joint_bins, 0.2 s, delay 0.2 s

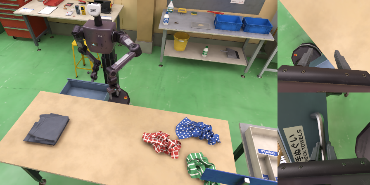R joints -22 14 -86 39 81 0 -25, 117 -177 627, 87 1 -50, -50 0 -87, 16. L joints 99 43 -115 85 -71 8 2, 536 263 951, 0 -1 -100, 76 -64 1, 59. Torso joints 792. Base. Camera 1647 706 2217, -68 -13 -72, -20 98 1

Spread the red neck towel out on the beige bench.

117 133 142 142 125 140 117 95 128 128 128 128 128 128 128 138 129 128 128 128
